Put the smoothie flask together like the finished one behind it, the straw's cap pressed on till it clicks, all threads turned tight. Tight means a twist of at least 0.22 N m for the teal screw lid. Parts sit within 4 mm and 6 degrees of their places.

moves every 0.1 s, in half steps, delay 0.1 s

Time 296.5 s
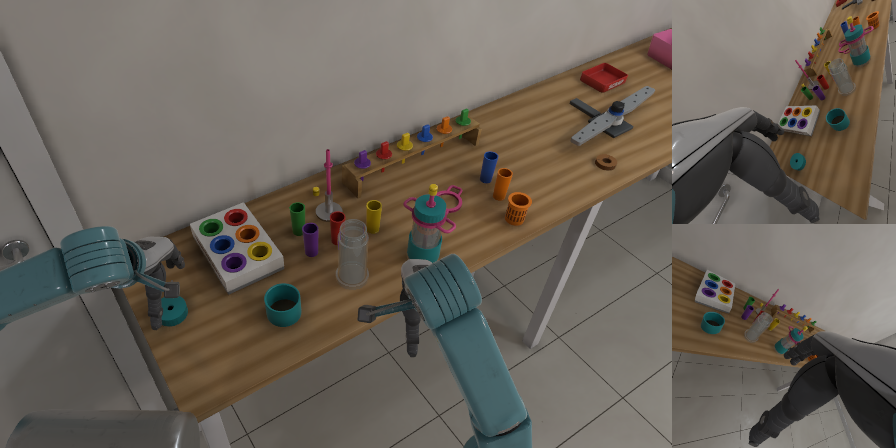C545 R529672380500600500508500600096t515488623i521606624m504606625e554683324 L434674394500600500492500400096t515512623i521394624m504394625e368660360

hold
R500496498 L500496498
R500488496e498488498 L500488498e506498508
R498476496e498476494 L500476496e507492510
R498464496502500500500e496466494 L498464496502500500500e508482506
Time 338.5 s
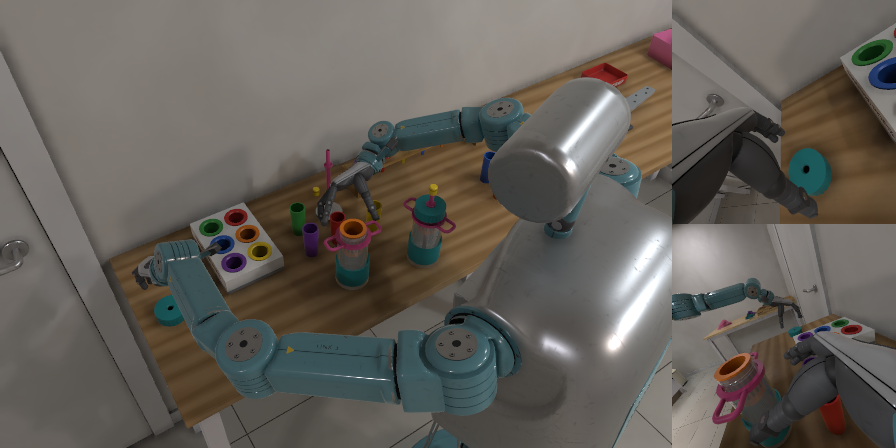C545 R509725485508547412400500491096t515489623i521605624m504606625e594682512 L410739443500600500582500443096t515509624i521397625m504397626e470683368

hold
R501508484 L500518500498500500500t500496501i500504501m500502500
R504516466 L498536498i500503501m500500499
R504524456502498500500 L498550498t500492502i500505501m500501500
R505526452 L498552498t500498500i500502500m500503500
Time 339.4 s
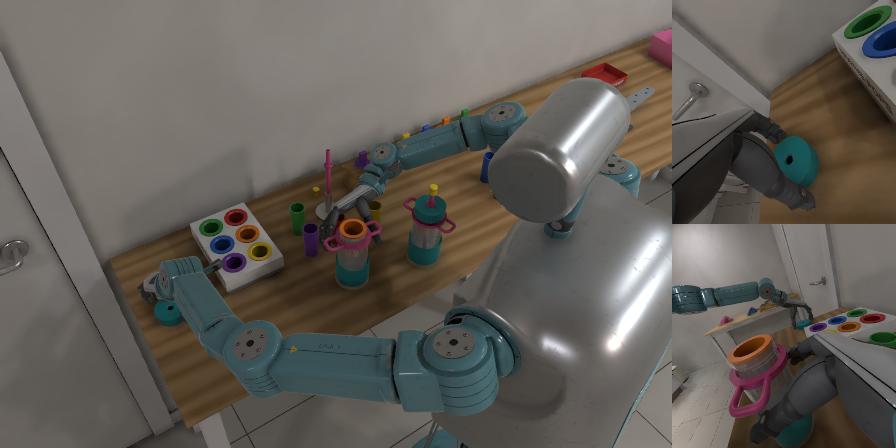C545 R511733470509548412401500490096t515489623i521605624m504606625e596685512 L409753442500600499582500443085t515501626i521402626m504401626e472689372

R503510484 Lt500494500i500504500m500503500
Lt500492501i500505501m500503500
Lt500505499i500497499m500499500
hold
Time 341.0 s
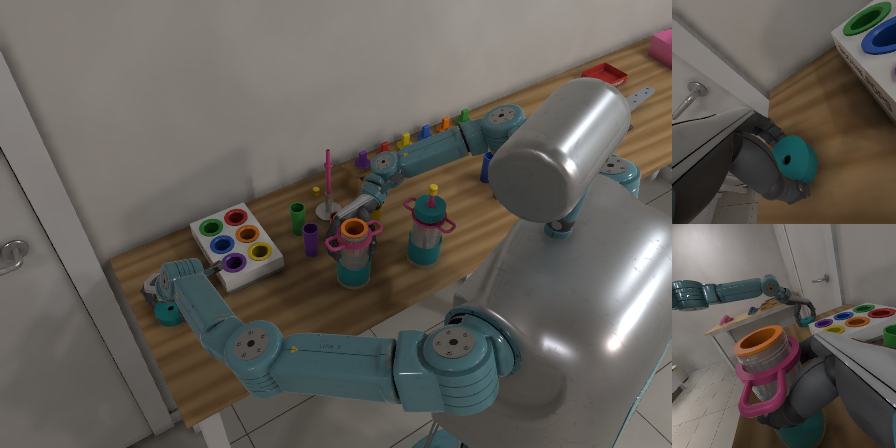C545 R511735467509548412401500490060t515507625i521581626m504583625e596686512 L409753442500600500582500443062t516492625i521415625m504416625e472689372

Rt502530496i499479496m500488498 L500496500
L504476500t501470495
L512452503
L538438510500502500500
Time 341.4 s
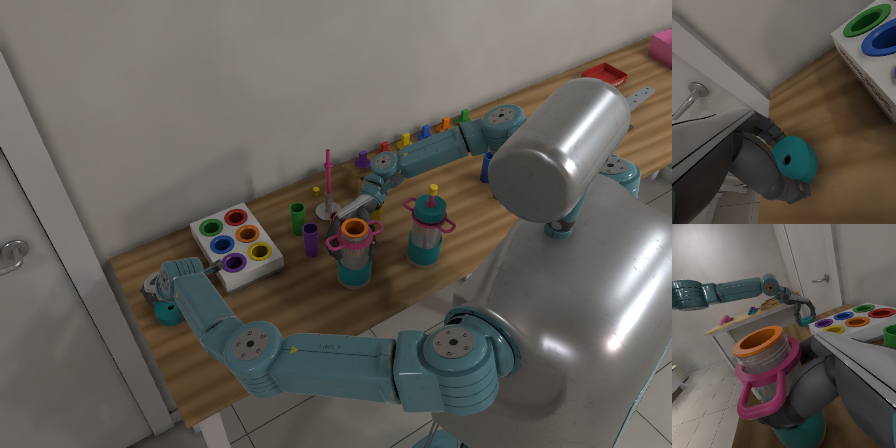C545 R511735467509548412401500490059t515507625i521579625m504582625e596686512 L410750443500600499582500443061t516492625i521415625m503416625e471687370

L567436516500504500500e486468461
L587442521500506500500
L595448523500508500500
L599452523500508498500t501471496
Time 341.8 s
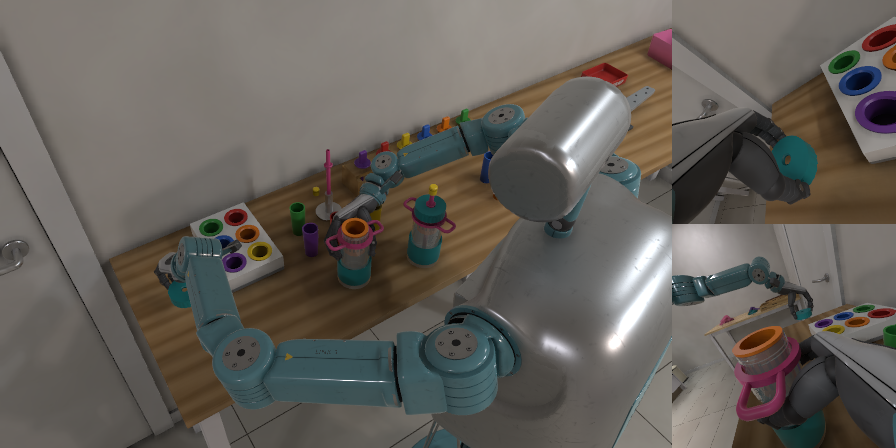C545 R511735467509548412401500490059t515507625i521579625m504582625e596686511 L425737446499600500580500440061t516492625i521415625m503416625e469682362

L599450523500508498500t500473496i500518498m501512498
L599452523498508498500
L599452525498508498500t500474496i500517498e497478514
L599452525500506498500t501474497i499516499m501511498
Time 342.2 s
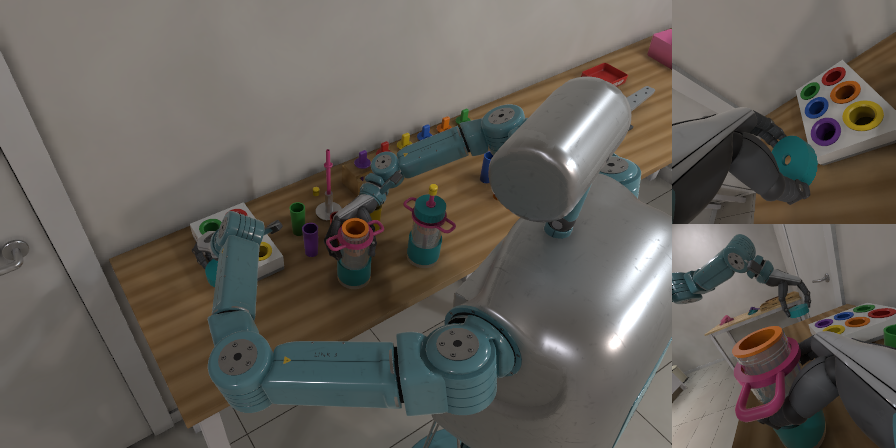C545 R511735467509548412401500490059t515507625i521579625m504582625e596686511 L446726451500600500577500436062t515492625i522416625m504416625e468679363

L597450523500506500500
L599450525500508500500m500511498
L599452525500508498500t502472496i499517498m500512498
L599452525500508498500t502470496
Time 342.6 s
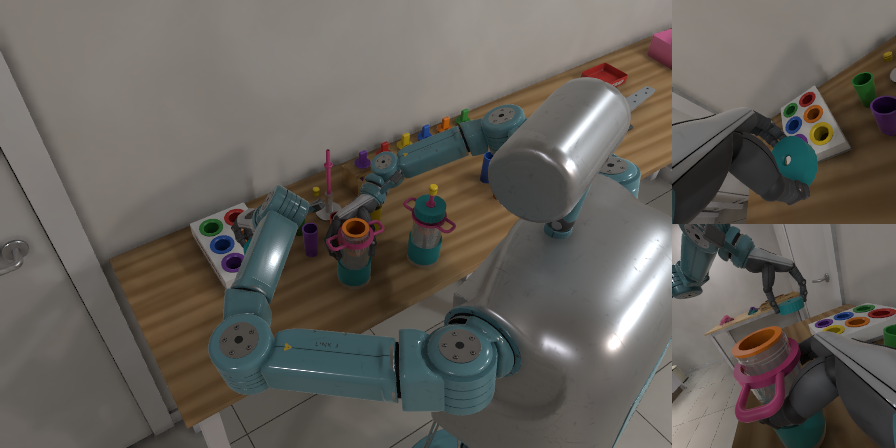C545 R511735467509548412401500490059t515507625i521579625m504582625e596686512 L467716457499600500573501432062t515493625i521416626m504416625e469675369

L597452523498508500500i499518498e511470553
L597450523498508500500
L597452523500508498500
Rt501530496 L599452525500508498500
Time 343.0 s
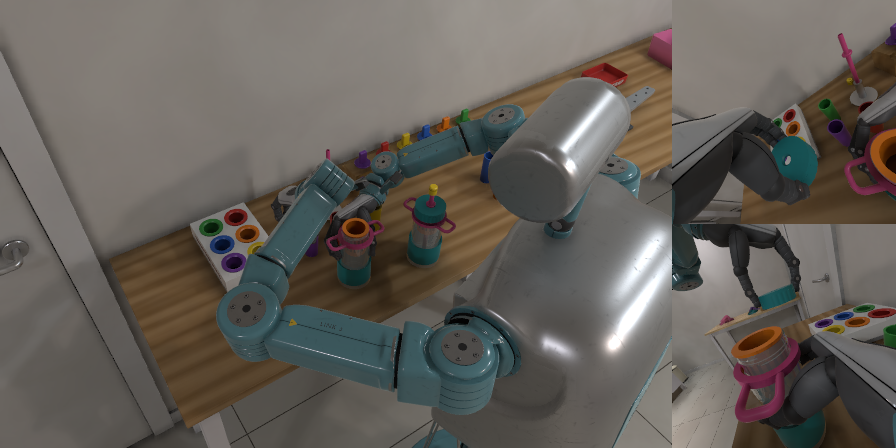C545 R511735467509548412401500490059t515507625i521579625m504582625e596686512 L487705462499600500569500428061t515492624i521416626m504416625e472669381

L597460525500506500500
L589492521500506500500
L573524518500506500500e526504543
L543544510
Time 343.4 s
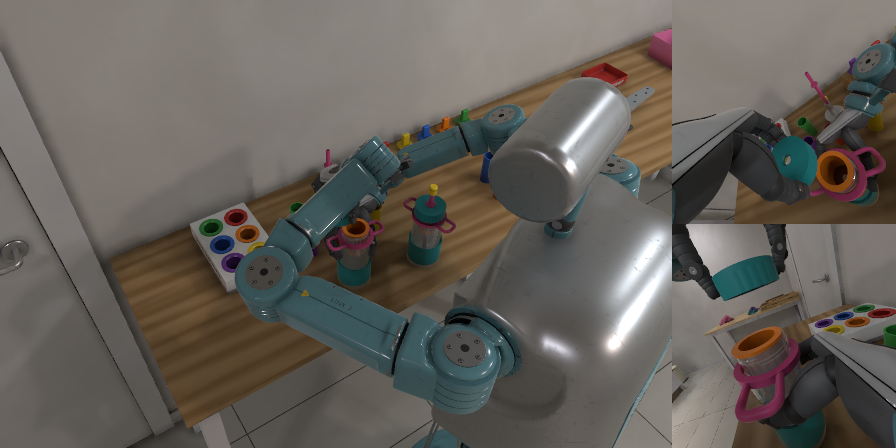C545 R511735467509548412401500490058t515507625i521579625m504582625e596686511 L507701467500600500566500425061t515492624i521416626m504416625e478667394

L516544503
L502528500
hold
L500500500
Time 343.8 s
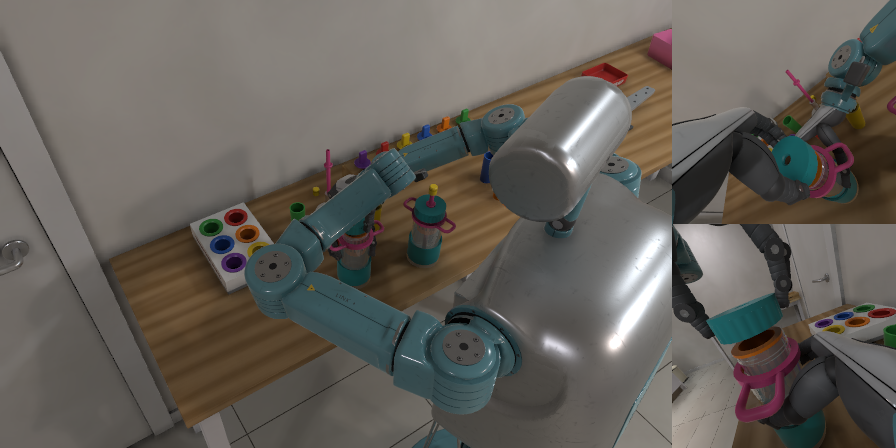C545 R511735467509547412401500490058t515507625i521579625m504582625e596686511 L511708468500600500565500424061t515492625i521416626m504416625e479670395

hold
L500502500
L502512502
L506520504
L504524502498500500500
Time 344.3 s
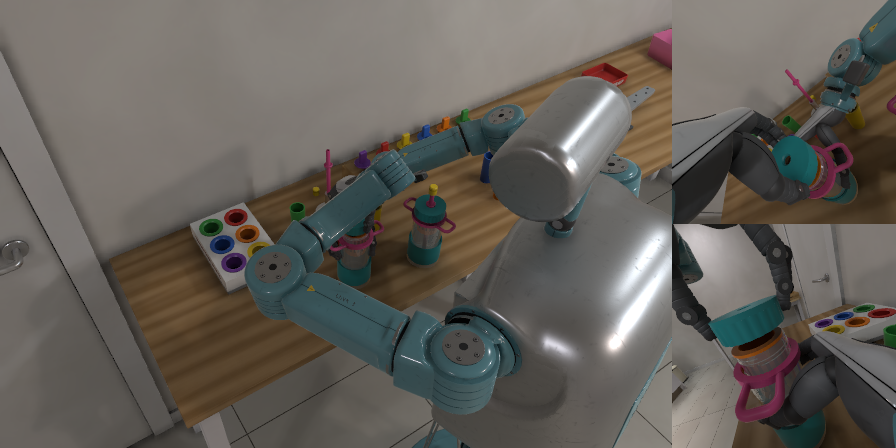C545 R511735467509548412401500490058t515507625i521579625m504582625e596686511 L511709468500600500565500424061t515492624i521416626m504416625e479672395

L502524502
L500520500
L500516500500502500500t503471496i499517498
L500510500500514500500
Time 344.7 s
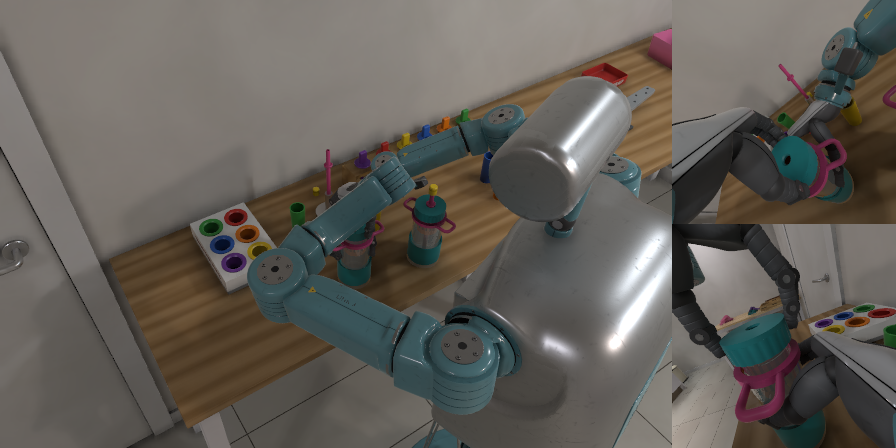C545 R511735467509548412401500490058t515507625i521579625m504582625e596686511 L512714468500600499565500424061t515492625i521416626m504416625e479674395

L500506500500532500500
L500506500500556500500
L500506500500576500500e471500448
L500506498500588500500
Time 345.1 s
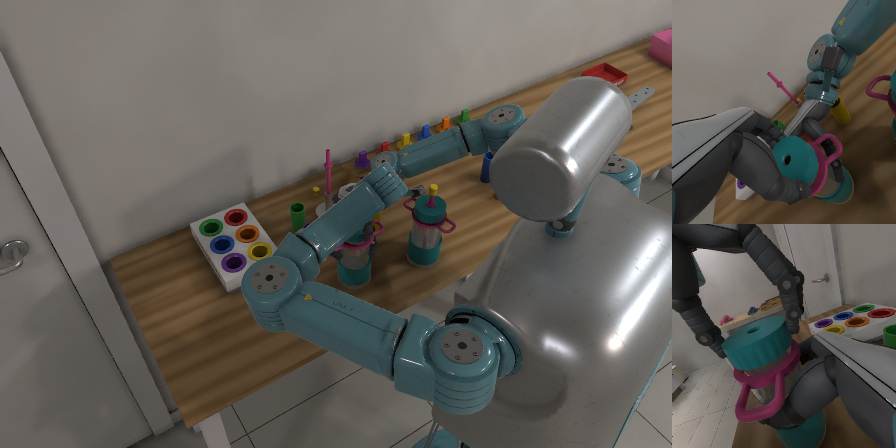C545 R511735467509548412400500490058t515507625i521579625m504582625e596686511 L512714468499600500540500408061t516493625i521416625m504417625e475674388

L500506498500596500500t501472496
L500506500498598498500
L500506500498598498500
L500506498500600498500
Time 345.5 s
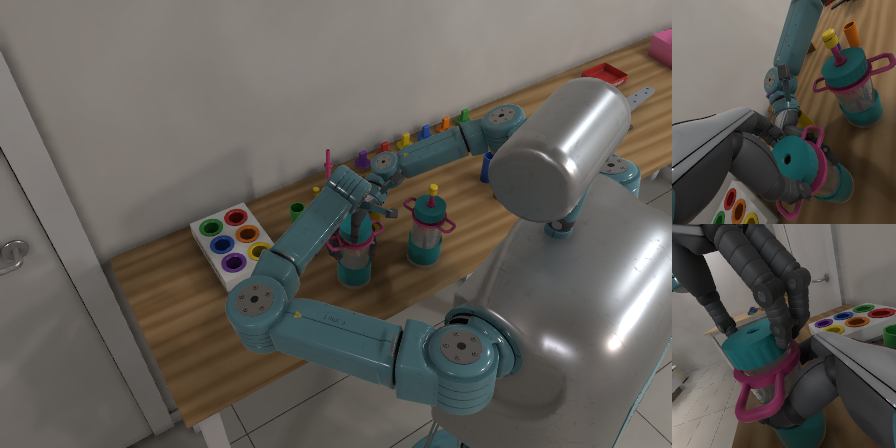C545 R511735467509548412400500490058t515507625i521579625m504582625e596686512 L512714468499600500473499404061t516493625i521416625m504417625e472675382

L500506498500600500500
L500506498500600500500
L500506498500600500500t500473497i500516499m501511498
L500506498500600500500t499474497i500515499m501510498
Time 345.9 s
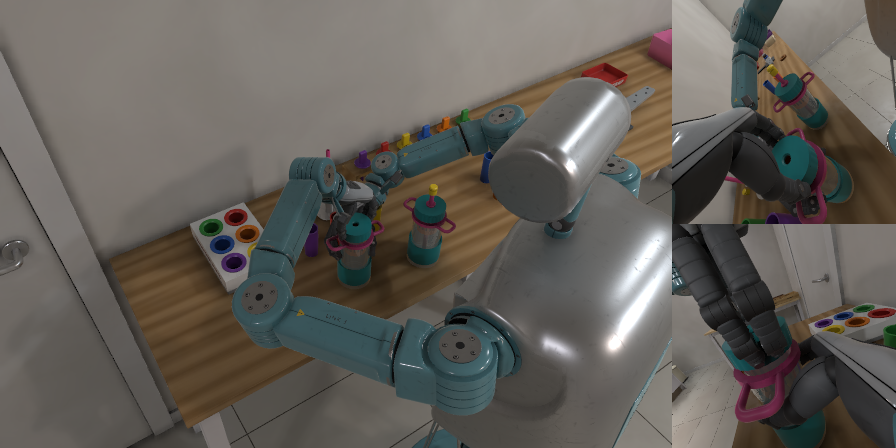C545 R511735467509548412400500490058t515507625i521579625m504582625e596686512 L512714468499600501416500445061t516493624i521416625m504417625e477678391

L500506498498598500500t499475497
L500506500498594500500t500474497
L500504500500586500500e560476573
L500504498500570500500t501472496i499517498m500512498
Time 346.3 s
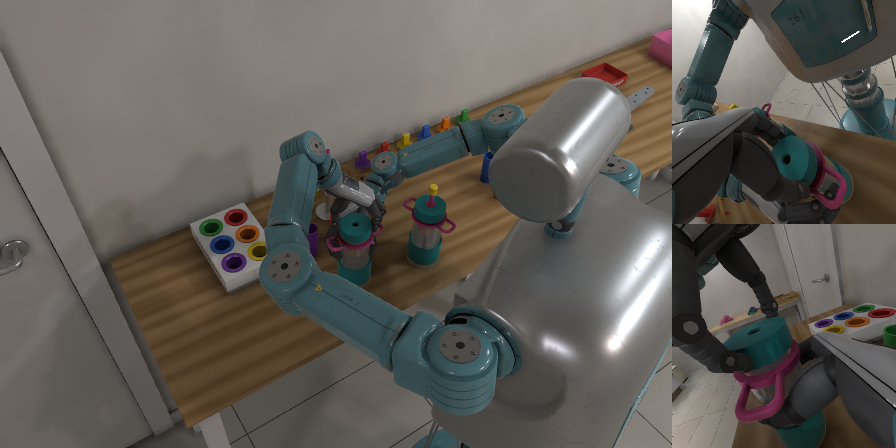C545 R511735467509548412400500490058t515507625i521579625m504582625e596686512 L512715468500600501401500511062t515492624i521416626m504416625e488675407

L500504498500550500500e540478542
L500504500500528500500
hold
hold
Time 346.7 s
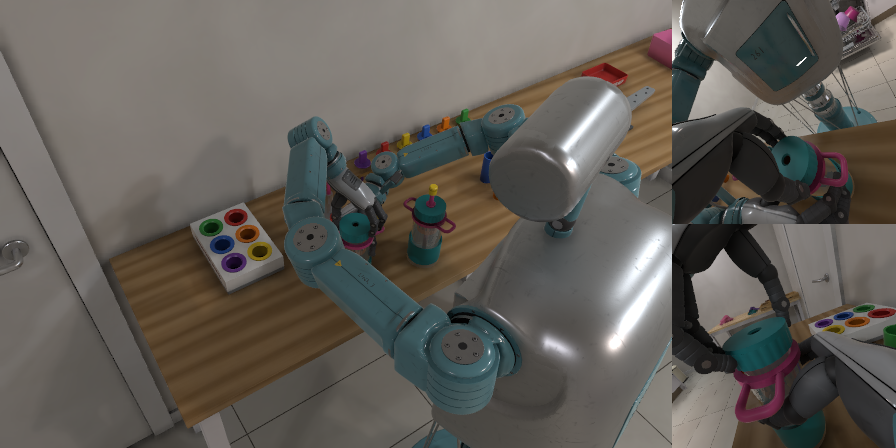C545 R511735467509548412400500490058t515507625i521579625m504582625e596686511 L512715468501600501409500541061t515493624i521416625m504417625e494672412

L500504500
Lt501479498i499512499m501508498
Lt500493500i500504500m500503500
Lt500501500i500499500m500499500
Lt500501500i500499500m500499500
Lt500501500i500498500m500498500
Lt500501500i500498500m500498500
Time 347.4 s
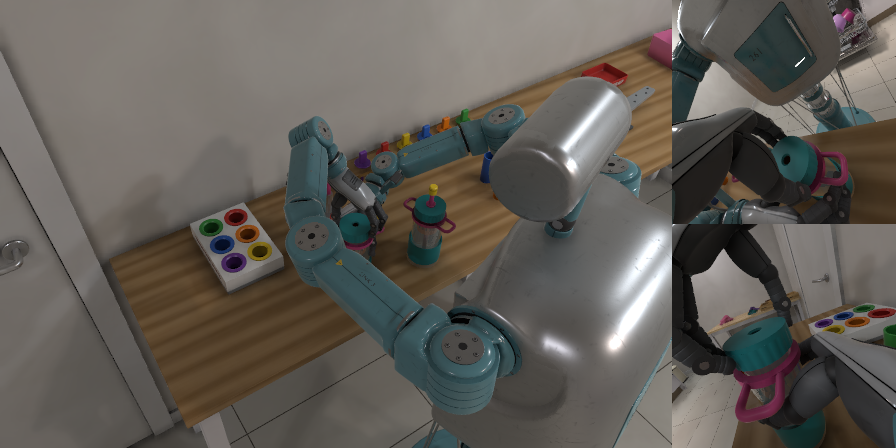C545 R511735467509548412400500490058t515507625i521579625m504582625e596686511 L512715468501600501409500541066t515495624i521414625m504415625e494672412

Lt500505500i500494500m500494500
Lt500507500i500492500m500492500
Rt500530495 Lt500504500i500494500
hold
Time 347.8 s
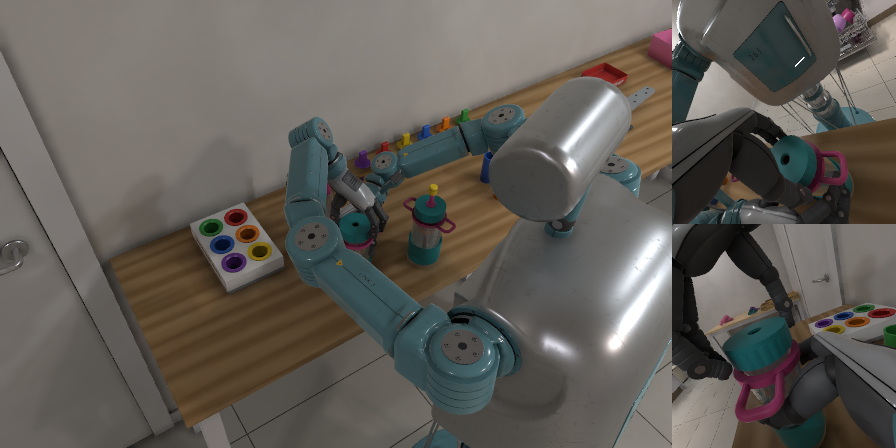C545 R511735467509548412401500490058t515507625i521579625m504582625e596686511 L512715468501600501409500541079t515501624i521407626m504408625e494672412

L500500500498498500500
L500500500498486502500
L498500502498470502500
L498500502500446500500
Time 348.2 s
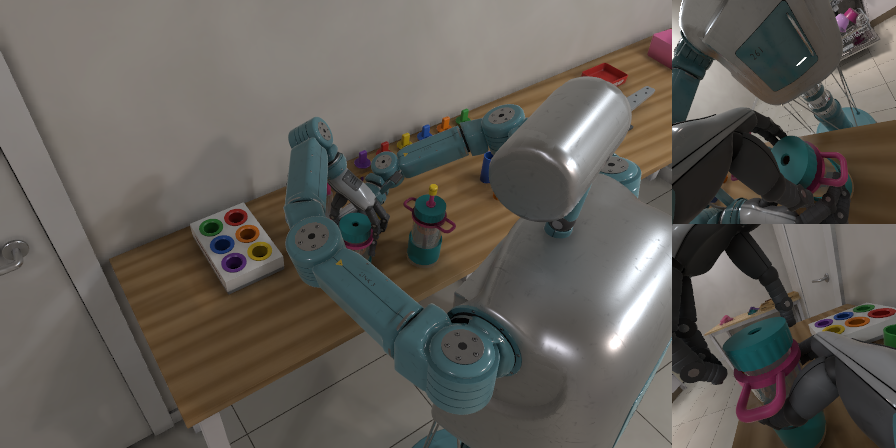C545 R511735467509547412400500490058t515507624i521579625m504582625e596686511 L512715468500600500406500534080t515501624i521406626m504406625e492673410

L498500500500426500500e439514437
L498500498500414500500
L500500500500406500500
L500500500500402498500
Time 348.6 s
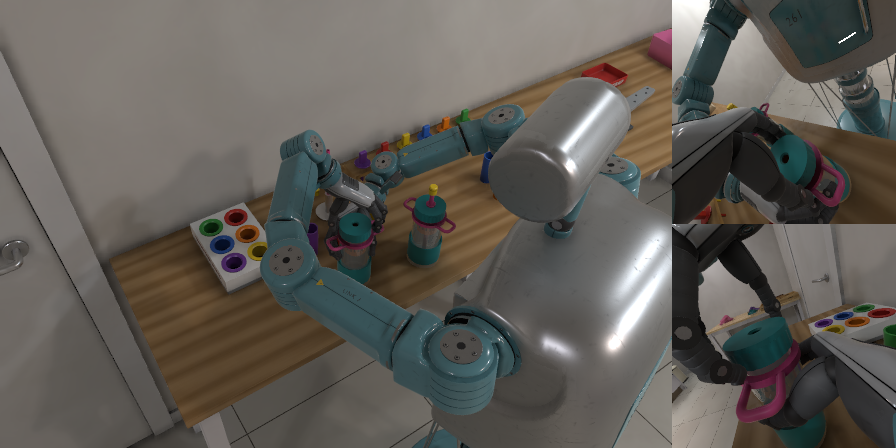C545 R511735467509548412400500490058t514507624i521579625m504582625e596686512 L512715468499600500401499489080t515501624i521406626m504406625e482675400

L500500500502402498500e458494428
L500500500502404500500
L502500500500404498500
L502500500500406498500
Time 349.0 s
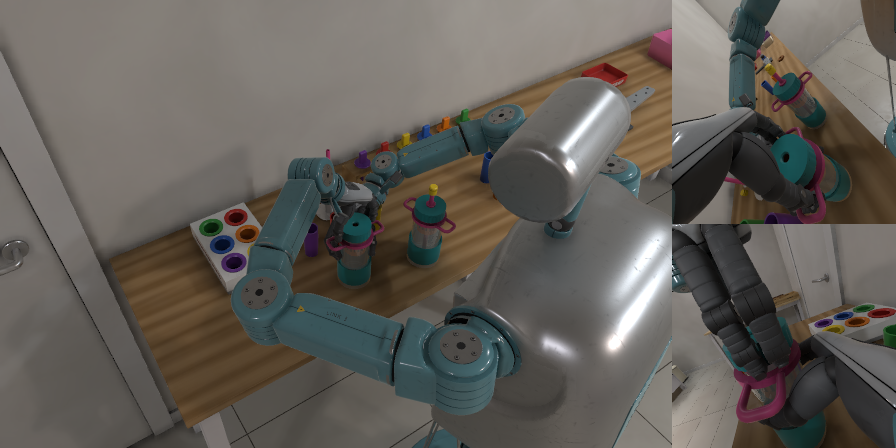C545 R511735467509548412400500490058t514507624i521579625m504582625e596686512 L511715468499600500439499421080t515501624i521406625m504406625e472673382

L500500500500406498500
L500498500500404498500
L500500500500404500500
L500500502500402500500e520486545
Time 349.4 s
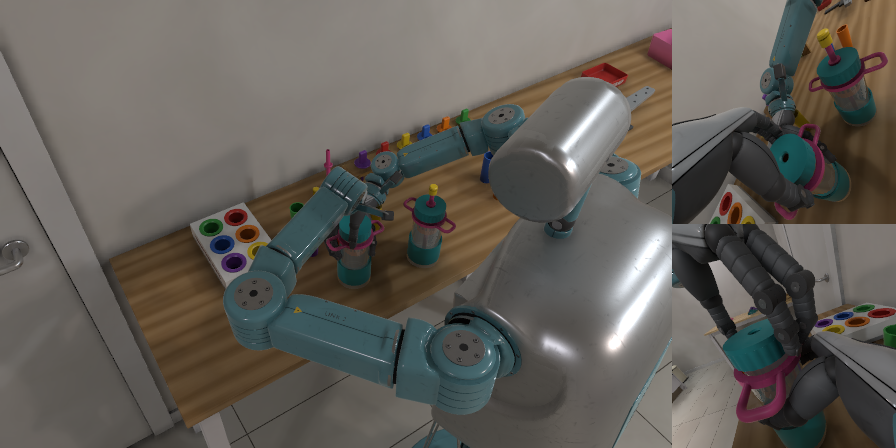C545 R511735467509548412400500490058t514507624i521579625m504582625e596686511 L512715468500600499503499400080t515501624i521406625m504406625e473669384

R500500500 L500500502502402500500
L500498502502402500500
L500500500500402500500e546498575
L500500500498402500500e554474575
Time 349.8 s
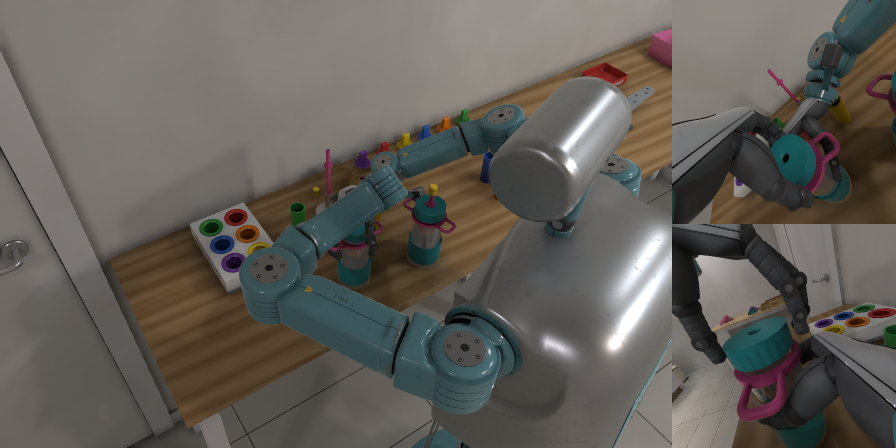C545 R511735467509548412401500490058t514507624i521579625m504582625e596686511 L512715468501600501568500427080t515501624i521406625m504406625e480668397

Rt502530496 L502502500498404500500e560444571
L502500500498408502500e565430564
L500500500500414502500e563444554
L500496502500430500500
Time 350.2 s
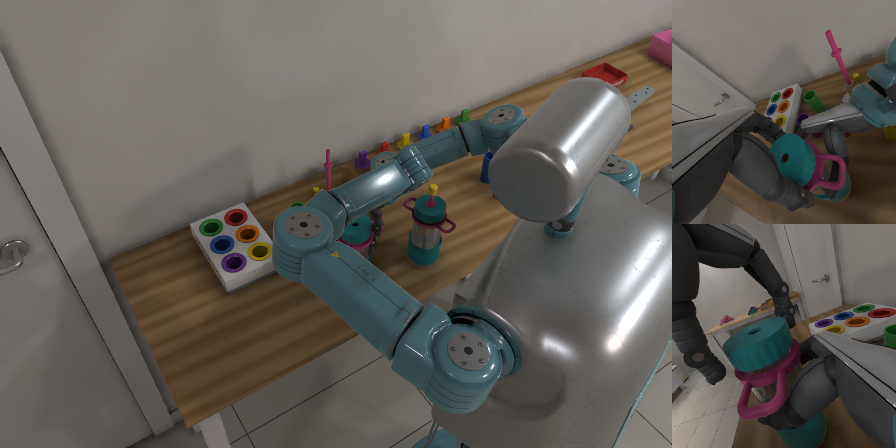C545 R511735467509548412401500490058t515507624i521579625m504582625e596686512 L512715468500600500599500486080t515501624i521406625m504406625e492656410

L500498500500450500500
L500502500500472500500
hold
L500500500
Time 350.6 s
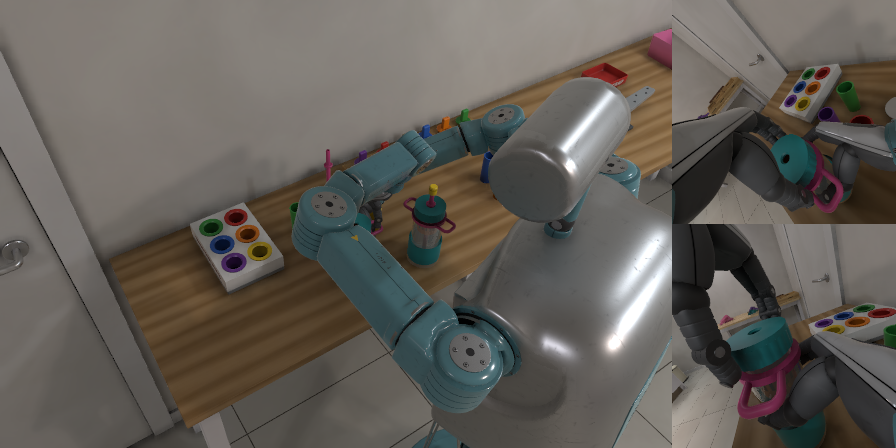C545 R511735467509548412401500490058t515507624i521579625m504582625e596686512 L512715468500600500598500519080t515501624i521406625m504406625e497657414

hold
Lt500497500i500502500m500502500
Lt500492500i500507500m500508500
Lt500488500i500511500m500512500
Lt500497500i500501500m500501500
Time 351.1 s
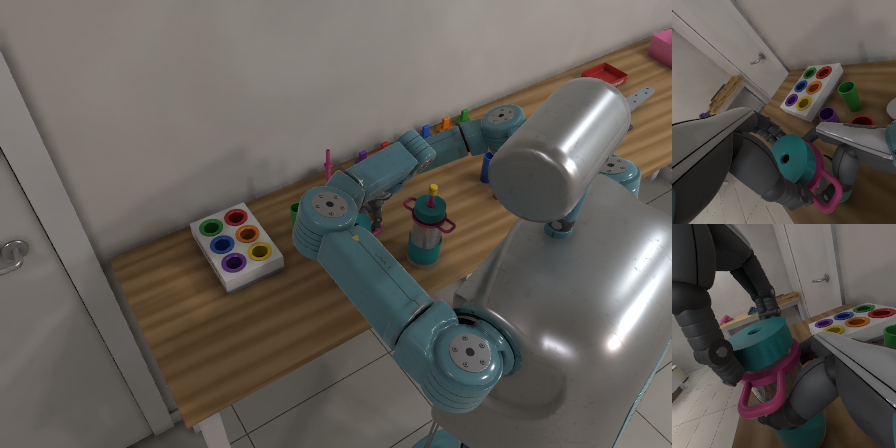C545 R511735467509548412401500490058t515507624i521579625m504582625e596686512 L512715468500600500598500518070t515496624i521411626m504411625e496657414

Lt500489500i500506500m500502500
Lt501479498i500513499m501506499
Lt502470496i499519499m501510499
L500500500500512500500
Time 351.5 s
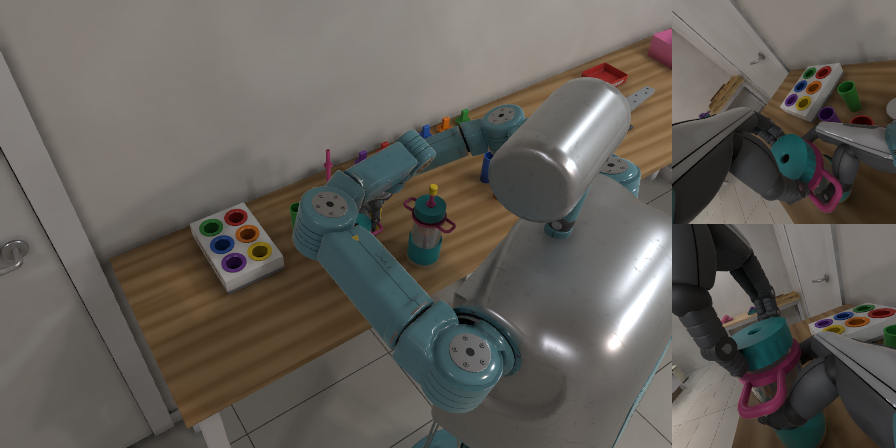C545 R511735467509548412400500490058t515507624i521579625m504582625e596686512 L512715468500600500598500518062t515491624i521414625m504415625e496657414

L500500500500530500500t502470495i499521498m500511499
L498500500500552500500e473474472
L498500500500572500500m500511498e464464460
L498502500500586500500
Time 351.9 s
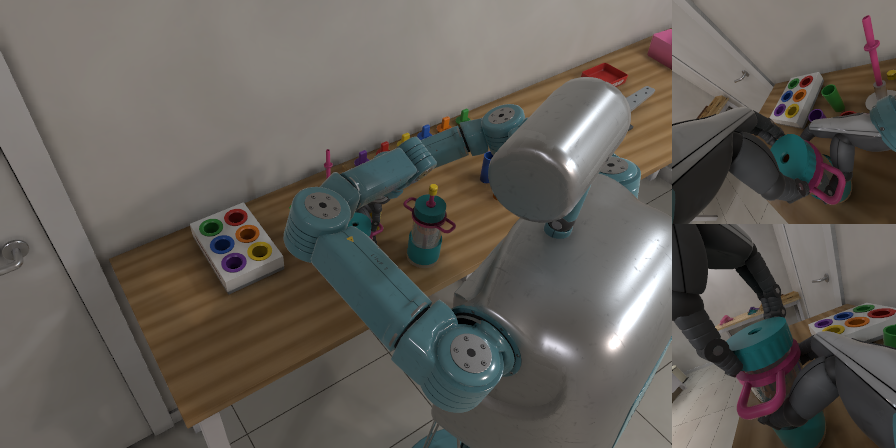C545 R511735467509548412400500490058t515507624i521579625m504582625e596686511 L512715468500600500598500483061t516490625i521414626m504415625e491653408

L500502500500592500500
L500500500500596500500e446494433
L500500500500598498500t501471495i500519498m501509499
L500502500500596498500e450504425
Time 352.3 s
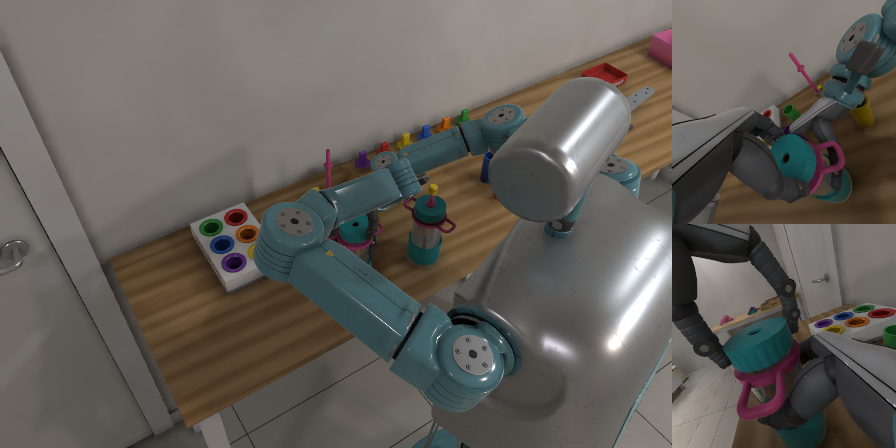C545 R511735467509548412400500490058t515507624i521579625m504582625e596686511 L512715468500600500571500429061t516491625i521414626m503415625e483651399

L500502500500596500500t501472495
L500502500500596500500i499518498
L502502500500594498500t501474496
L500500500500588498500t501475497i499517499m500509499
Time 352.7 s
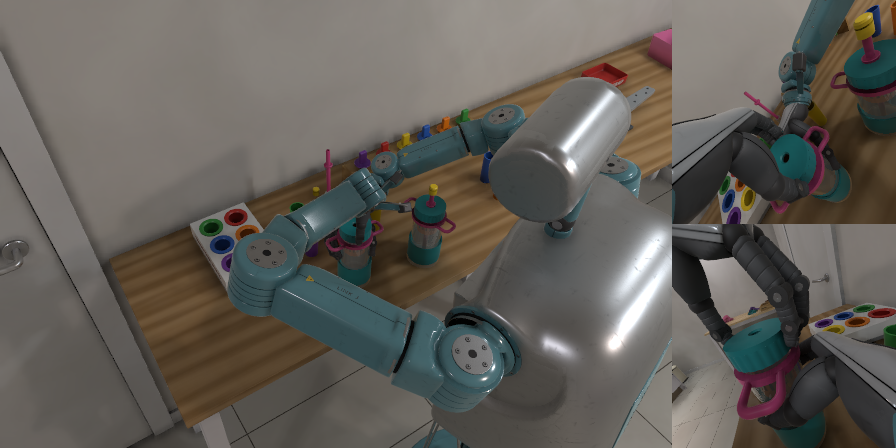C545 R511735467509548412400500490058t515507624i521579625m504582625e596686512 L512716468500600500500500400061t515491624i521414625m504415625e473654383

L500500500500582500500t501476497i500516499m500508499
L500500502500580500500t501477497i500515499e498526504
L500500500500580500500
L502500500500582500500
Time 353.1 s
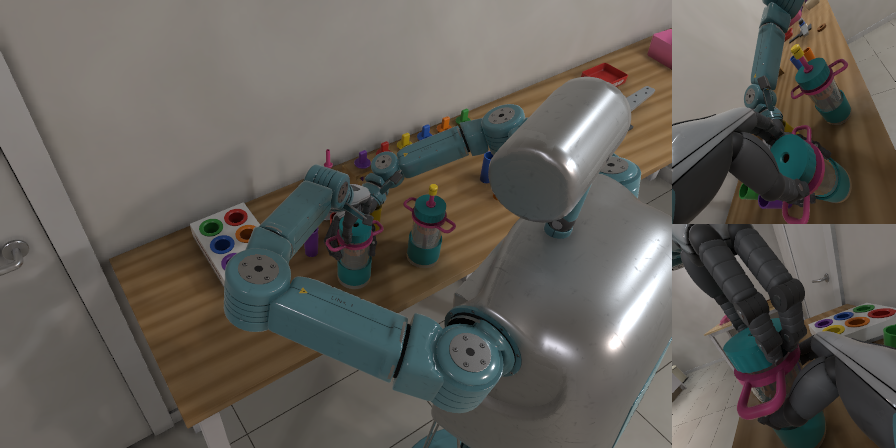C545 R511735467509548412400500490058t515507624i521579625m504582625e596686511 L512716468500600500445500417061t515491624i521414626m503415625e472660382

L502500500500588500500e518542545
L502500500500594500500
L502500500500598500500t501475497i499517499
L502500500500598500500e554512581
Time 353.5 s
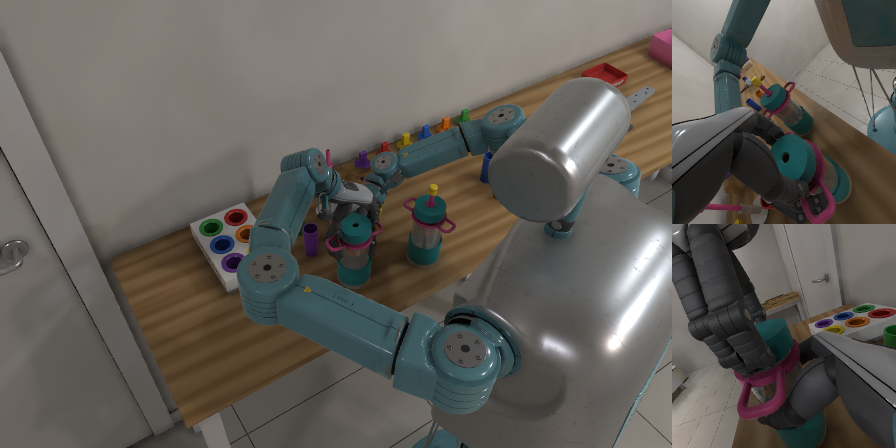C545 R511735467509548412400500490058t515507624i521579625m504582625e596686512 L511716468500600500405500469061t515491624i521414626m503415625e478668394

L502500500500594500500
L502500500500586502500t502473496i500517498m501509498
L502500498500570502500t502471495i500518498
L500500498500552502500
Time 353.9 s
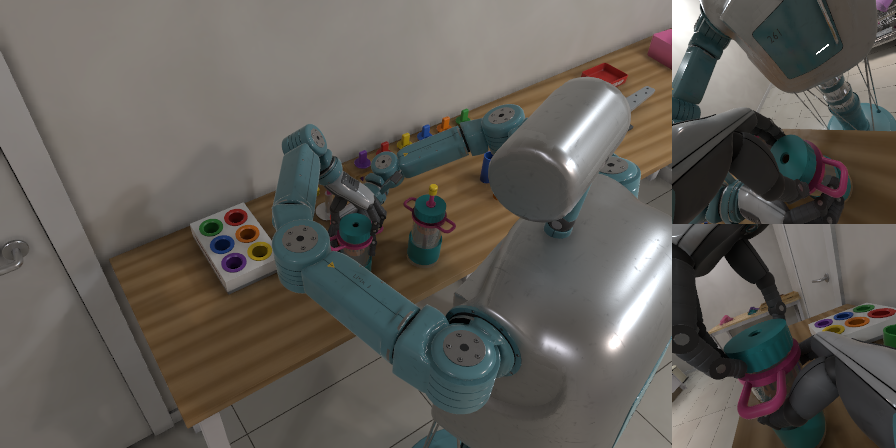C545 R511735467509548412400500490058t515507624i521579625m504582625e596686512 L512716468501600500403501524061t515491624i521415626m504416625e488669407

L500500498500530502500t502472496i499517498
hold
Lt502473496i499516498m500508499
Lt502474497i499515499m500507499
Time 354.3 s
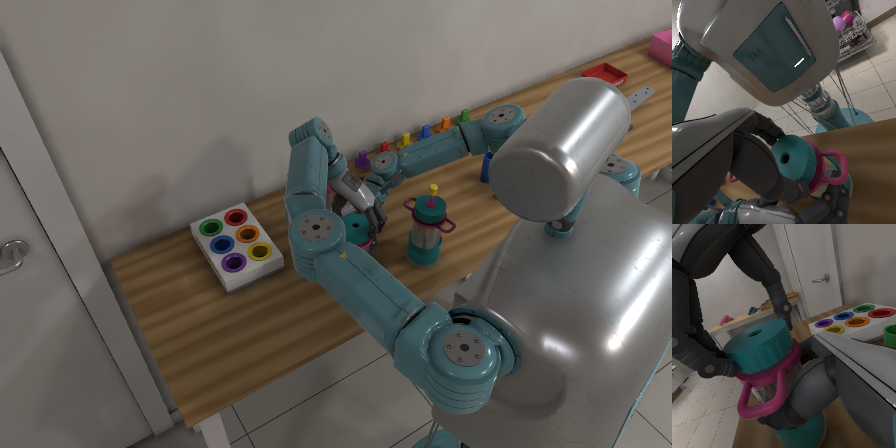C545 R511735467509548412400500490058t515506624i521579625m504581625e596686512 L512716468501600500409501541061t515491624i521415625m504416625e494669412

Lt501479498i499512499m500506499
Lt500492500i500505500m500502500
Lt500501500i501500500m501500500
Lt500501500i500499500m500499500
Lt500501500i500498500m500498500
Lt500501500i500497500m500497500
Lt500504500i500495500m500495500
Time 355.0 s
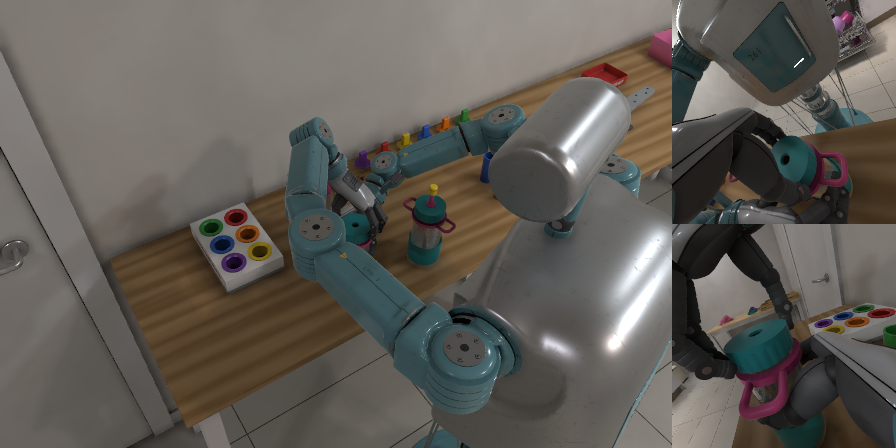C545 R511735467509548412400500490058t515507624i521579625m504582625e596686512 L512716468500600500409500541067t515495624i521413626m504414625e494669412

Lt501508500i500492500m500492500
Lt500506500i500495500
Lt500502500
L500500500500498500500
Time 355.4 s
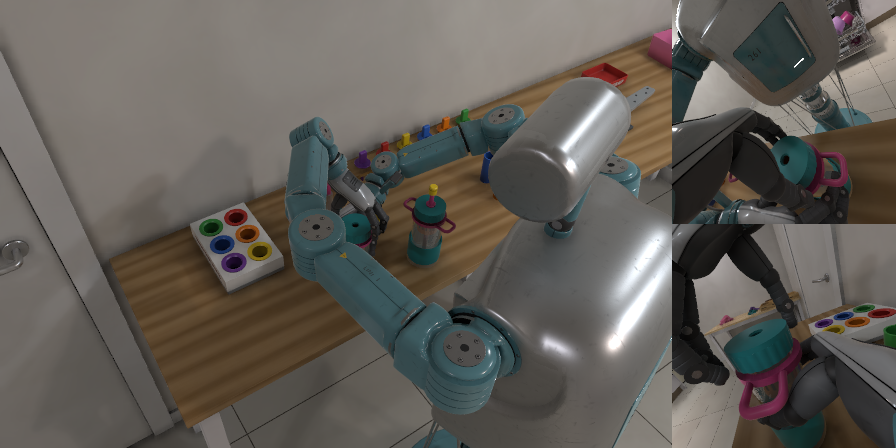C545 R511735467509548412401500490058t515507624i521579625m504582625e596686511 L512716468500600500409500541081t515502624i521406626m504406625e494669412

L500500502500486500500
L500500502500472500500e475496479
L498500500500450500500
L498500500500428500500
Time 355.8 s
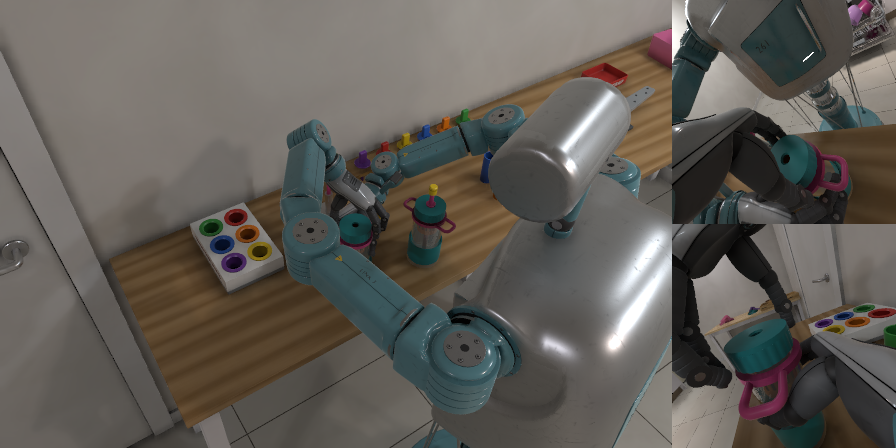C545 R511735467509547412401500490058t515507624i521579625m504582625e596686512 L512716468500600500402500521080t515501624i521406626m504406625e489668408

L500500500500414500500e436500422
L500500500500406500500
L500498500502404500500
L500500498502404498500e458470426
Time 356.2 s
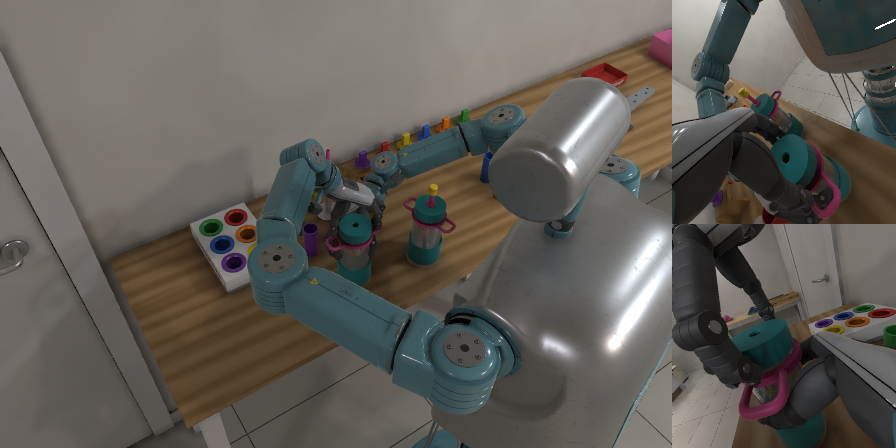C545 R511735467509548412401500490058t515507624i521579625m504582625e596686512 L512716468499600499410499456080t515501624i521406626m504406625e476667391

L500500500502408498500
L500500500500412498500e486438457
L502498500500418498500
L502498500500424498500
